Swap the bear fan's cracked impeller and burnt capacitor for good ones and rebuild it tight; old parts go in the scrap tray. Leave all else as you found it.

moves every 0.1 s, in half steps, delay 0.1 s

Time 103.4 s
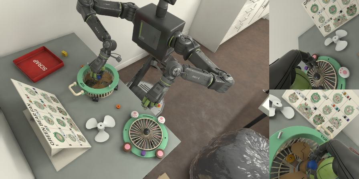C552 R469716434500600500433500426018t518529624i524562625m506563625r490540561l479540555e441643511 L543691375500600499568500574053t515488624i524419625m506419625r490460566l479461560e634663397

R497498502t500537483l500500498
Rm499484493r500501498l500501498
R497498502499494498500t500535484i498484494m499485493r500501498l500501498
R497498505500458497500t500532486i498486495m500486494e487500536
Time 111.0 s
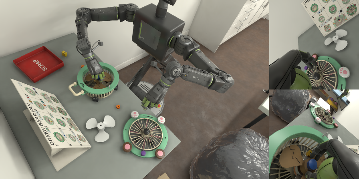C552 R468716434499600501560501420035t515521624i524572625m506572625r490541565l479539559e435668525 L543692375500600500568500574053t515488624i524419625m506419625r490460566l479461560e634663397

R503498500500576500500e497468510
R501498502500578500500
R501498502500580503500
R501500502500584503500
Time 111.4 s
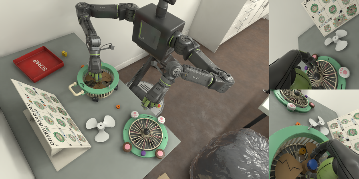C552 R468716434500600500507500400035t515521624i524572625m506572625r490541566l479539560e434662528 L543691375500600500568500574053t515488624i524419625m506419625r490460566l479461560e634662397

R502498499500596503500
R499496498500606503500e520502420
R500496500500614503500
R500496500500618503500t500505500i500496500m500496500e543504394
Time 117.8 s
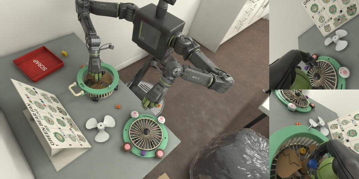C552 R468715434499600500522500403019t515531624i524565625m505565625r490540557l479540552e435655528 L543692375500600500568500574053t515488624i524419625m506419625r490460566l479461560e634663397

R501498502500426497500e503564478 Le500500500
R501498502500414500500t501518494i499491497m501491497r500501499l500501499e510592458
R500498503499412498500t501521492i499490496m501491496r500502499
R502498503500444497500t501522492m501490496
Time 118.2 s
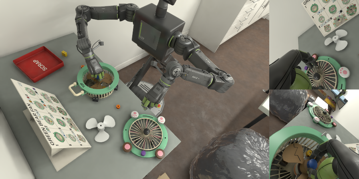C552 R468715434499600500571500429019t515531624i524565625m505564625r490541556l478541551e435668523 L543691375500600500568500574053t515488624i524419625m506419625r490460566l479461560e634662397

R502498503500480500500t501519493i498491497m500491496
Rt501521492i498491497
Rt501522492i498490497m500490496
Rt501517494i499492498m500492497
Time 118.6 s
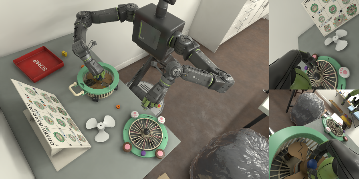C552 R468716434500600500586500449019t515531624i524565624m506564625r490543556l478542551e437671518 L543692375500600500568500574053t515488624i524419625m506419625r490460566l479461560e634662397

Rt501506498i500497499m500497499
R501498502t500499500i500501500m500501500
Rt500497500i500503500m500503500
Rt500496500i500505500m500505500
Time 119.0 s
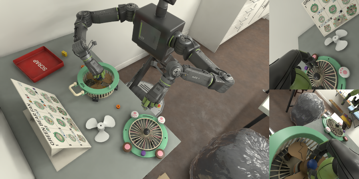C552 R468716434500600500586500449021t514529624i524565624m506565625r490543556l478542551e437671518 L543692375500600500568500574053t515488624i524419625m506419625r490460566l479461560e634662397

Rt501493500i500507500m500507500r500498504l500499504
Ri500503501r500499504l500499503
Rt500497501i500501501m500502501r500498507l501498506
Rl500500503
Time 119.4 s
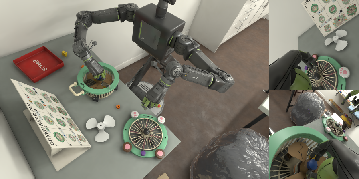C552 R468716434500600500586500449034t515522624i524572625m506572625r490541559l478541554e437671518 L543692375500600500568500574053t515488624i524419625m506419625r490460566l479461560e634662397

Rr500500503l500500503
R500498503500506500500i500501500r500500502l500500502
R500498503501538502500r500500502
R500498503501572502500e486478550
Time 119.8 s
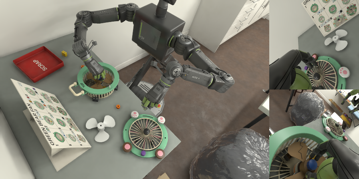C552 R468716434500600500585500447035t515522625i524571625m506572626r490541564l478540558e437671518 L543692375500600500568500574053t515488624i524419625m506419625r490460566l479461560e634662397

R501498504498584501500r500500502l501500501
R502498503498580501500r500500501
R502498503500576500500l500499501e497470515
R501498502500574500500
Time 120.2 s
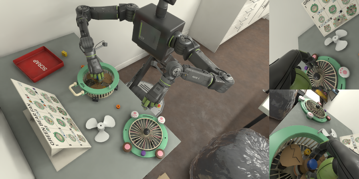C552 R468716434499600500544501410035t515522625i524572625m506572626r490540566l479540559e434666527 L543691375500600500568500574053t515488624i524419625m506419625r490460566l479461560e634663397

R501498502498578501500
R501498502500580503500
R500496500501586502500e506494459
R502496499501598502500
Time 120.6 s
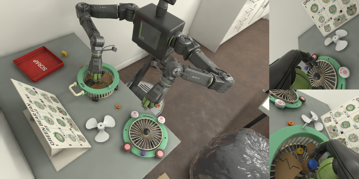C552 R469716434500600500489500401035t515522625i524572625m506572626r490540566l478539560e435662526 L543692375500600500568500574053t515488624i524419625m506419625r490460566l479461560e634662397

R502498499500610503500
R502498499500614503500e534506401
R500498500500618503500t500507500i500495500m500494500e544500395
R500496500502618503500e554468395 Le499500498
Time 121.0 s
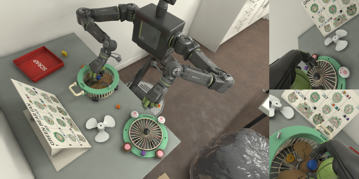C552 R469716434501600500422500437035t515522625i524572625m506572626r490540566l478539560e439663510 L543692375500600500568500574053t515488624i524419625m506419625r490460566l479461560e634662397

R500496503502602503500t500506500i500494500m500494500e554452413
R500496503502560503500t500506500i500494500m500499500
R501498504501520502500t501501499i500494500
R499498506i500494500
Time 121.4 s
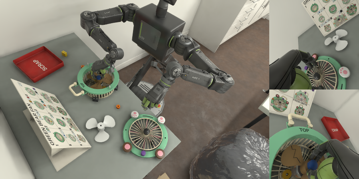C552 R469715433500600500400500501023t514528625i524565626m506567626r490540566l478539560e448657494 L543692375500600500568500574053t515488624i524419625m506419625r490460566l479461560e634663397

Rt501509498i499497499m500495498
Rt501519495i498493498m500491497r500500497l501501498
R501498502502486499500t501523493i498492497m500490496
R500498503502442499500t501523492i498490496m500490496r500500497l501501497
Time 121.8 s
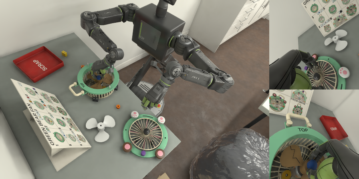C552 R469716433500600500400500502020t515529625i524563626m506565625r490540565l478539559e449657493 L543692375500600500568500574053t515488624i524419625m506419625r490460566l479461560e634663397

R498498504499402498500r500500497e456482573
R498498507499386498500t502523492m500489496l500500498
R498498507500384497500t502526490i498489496m500488495r500500497l500500498e458490598
R497498505500388497500i498488496r500500497l500500498
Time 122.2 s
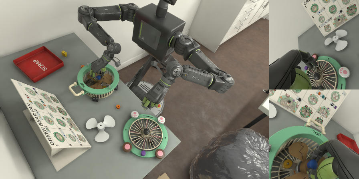C552 R469715434500600500417500444018t515530624i524563625m506565625r490541562l479540556e441654506 L543691375500600500568500574053t515488624i524419625m506419625r490460566l479461560e634663397

R498500504500394497500l500501498
R498498504498406497500r500501497l500501498e484502564
R495500504498418497500
R497500502499424498500l500501498
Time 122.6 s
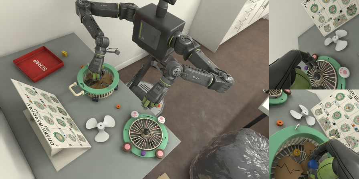C552 R469715434499600501480501402018t516531624i524563625m507565625r490541558l479541553e435654524 L543691375500600500568500574053t515488624i524419625m506419625r490460566l479461560e634663397

R497498502500428497500r499501499
R497498502500430497500
R497498500498430497500e500546490
R497498500499424498500t500526490r500501499l500500499e502576480 Le500506500
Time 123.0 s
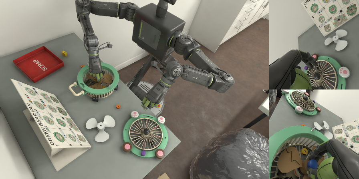C552 R469715434499600501534501406018t516531624i524563625m507565625r490542557l478542552e435655527 L543692375500600500568500574053t515488624i524419625m506419625r490460566l479461560e634662397

R498498501500414497500e510586458
R498498501500414497500t500520494i499491498m499491497
R500498500500446497500t500507498i499497499m500497499l500500501
Rt500499500i500501500m500501500r500499501
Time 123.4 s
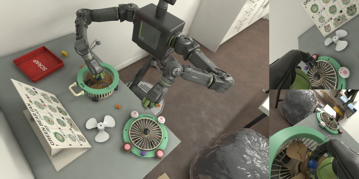C552 R468715434499600500581501441018t515531624i524563625m507565625r490543556l478542551e436670520 L543691375500600500568500574053t515488624i524419625m506419625r490460566l479461560e634663397

R501498502500496500500t500497500i500503500m500503500
R500498503500504500500t500496500i500505500m500505500
R501498502500538500500t499492500i500508500m500508500r500498503l501498502
R500500503501572502500i499506500m500504500r500499506l501499502e486478550
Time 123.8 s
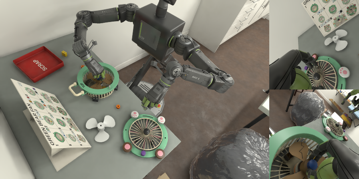C552 R468715434499600500585500448025t516527625i524566625m507568625r490542557l478542552e437670518 L543692375500600500568500574053t515488624i524419625m506419625r490460566l479461560e634663397

R501498504500584500500t499496500l501498505
R502498503498580501500r500500503
R502498503498576501500t500501500r500500502l500500503e496466521
R501498502500574500500r500500502l500500502
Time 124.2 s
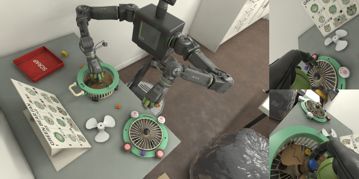C552 R468715434499600500544501410036t515521625i523572625m507572625r490541563l479539556e434665527 L543691375500600500568500574053t515488624i524419625m506419625r490460566l479461560e634663397

R500498500500576500500r500500502
R501498502498578501500r500500502l500500502
R501496502500582503500
R501498502501592502500r500500501l501500501e514500438
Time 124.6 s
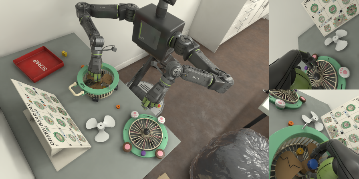C552 R469716434500600500490500401035t515522625i523572625m507572625r490540565l478539559e435661526 L543692375500600500568500574053t515488624i524419625m506419625r490460566l479461560e634663397

R502498499500602503500
R500496497500610503500e531502401
R500498500500616503500t500506500i500495500m500496500e542502395
R501498502501618502500e554476395
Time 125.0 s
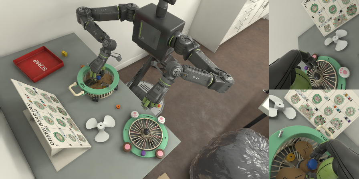C552 R469715434500600500425500434035t515522625i523572625m507572625r490540566l479539560e439662511 L543692375500600500568500574053t515488624i524419625m506419625r490460566l479461560e634663397

R501496502502610503500t500505500i500495500m500496500e554452411
R500494503502570503500t500505500i500495500m500496500
R500496503501524502500t500505500i500495500m500496500
Rt500505500i500495500m499500500
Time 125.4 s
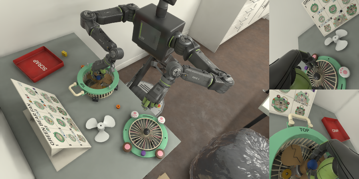C552 R469715433500600500400500501024t515528625i523566625m507568625r490540566l479539560e448656494 L543692375500600500568500574053t515488624i524419625m506419625r490460566l479461560e634663397

Rt500505498i500498499m500498499
Rt501515495i499494498m500493498r500500498l500500498
R501500504502492499500t502523491i498490496m500490496r500500497
R498498504502452499500t501517494i499492497m499492497l501500497e479484532
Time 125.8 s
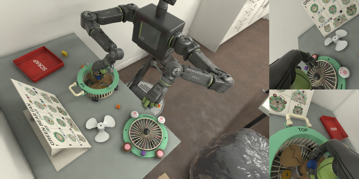C552 R469715433500600500400500502020t515530624i524564625m507567625r490540565l479539559e449656493 L543691375500600500568500574053t515488624i524419625m506419625r490460566l479461560e634663397

R499498506500408497500t501517494i499491497m499491497r500500497
R499498506499388498500t501519493i499491497r500500497l501500498e452482590
R499498506499386498500t501522493i498490497m500490497r500500497l500500498
R499498506500386497500t500524491i498488496m500490496r500500497l500500498
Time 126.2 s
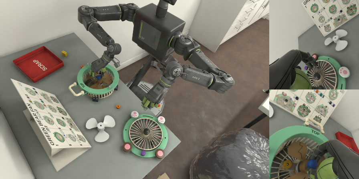C552 R469715433500600500414500448018t517531624i524563625m506565624r490540562l480539556e442653505 L543692375500600500568500574053t515488624i524419625m506419625r490460566l479461560e634663397

R499498506500390497500t500525491l500500498e470500593
R498498504499402496500r500501497l500501498
R498498504499416496500l500501498
R498498504499422496500
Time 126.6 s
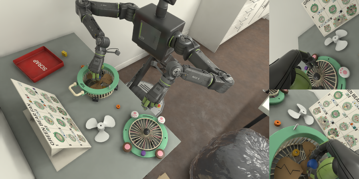C552 R469715434499600501477501403018t517531624i524563625m506565624r490540559l479540553e436653523 L543692375500600500568500574053t515488624i524419625m506419625r490460566l479461560e634663397

R500498503499426498500
R500498503499428498500t499524491m500489496r499501499l500501499
R500498503500430497500e498538497
R498498501500428497500e501568482 Le501500502
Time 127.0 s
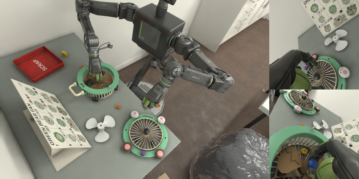C552 R468715434499600500532501405018t517531624i524563625m506565624r490541557l479541552e435655527 L543692375500600500568500574053t515488624i524419625m506419625r490460566l479461560e634663397

R498498501499416498500r500502499e508586465
R498498501499410498500
R501498502499436498500
hold
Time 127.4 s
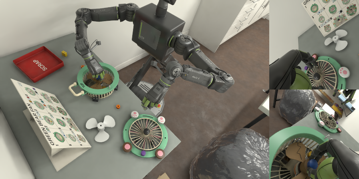C552 R468715434500600500580500440018t516531624i524563625m506565624r490543556l478541551e436669520 L543691375500600500568500574053t515488624i524419625m506419625r490460566l479461560e634663397

hold
R501496502
Rt500521492i498490497m500491497
Rt500509498i499496499m500496499
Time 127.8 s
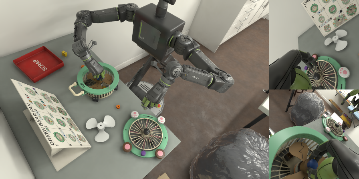C552 R468715434500600500586500448018t516531624i524563625m506565625r490543556l478541551e437670518 L543692375500600500568500574053t515488624i524419625m506419625r490460566l479461560e634663397

R500498500t500499500i500501500m500501500
R500498500t500498500i500503500m500503500
Rt500496500i500505500m500505500
Rt499493499i500508500m500507500r500498504l500500502
Rt499492499i500506500m500503500r500499503l500499503
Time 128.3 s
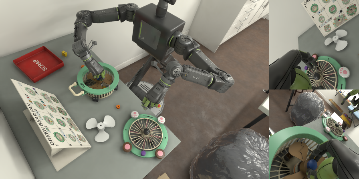C552 R468715434500600500586500448025t516527625i524566625m506568625r490543556l478541551e437670518 L543691375500600500568500574053t515488624i524419625m506419625r490460566l479461560e634663397

Rt499496500r500498507l501498506
R500498503500498500500r500500504
Rm500500501r500500504l500500503
R500498503500502500500r500500502l500500502
